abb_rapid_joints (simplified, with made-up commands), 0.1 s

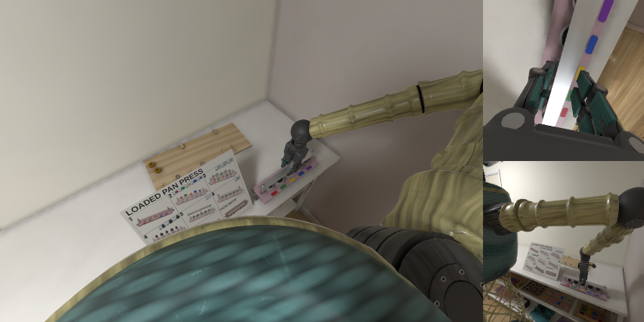R joints 114 68 29 122 -105 -53 -53, 529 -414 91, 1 0 -100, -96 -29 -1, 38. Torso joints 836. Base. Head -20 54. Camera 119 -26 855, 55 -20 -81, -34 -94 0
MoveAbsJ [113.5,68.3,29.5,122.0,-105.4,-52.8,-52.5], v10, fine, tool0;
g_MoveTo 37.7;
Set_torso [836.5];
Set_base [0.0,0.0,0.0];
Set_head [-20.1,54.3];

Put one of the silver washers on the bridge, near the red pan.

MoveAbsJ [115.5,67.1,30.5,122.9,-102.9,-54.8,-53.6], v200, fine, tool0;
Set_head [-20.2,54.3];
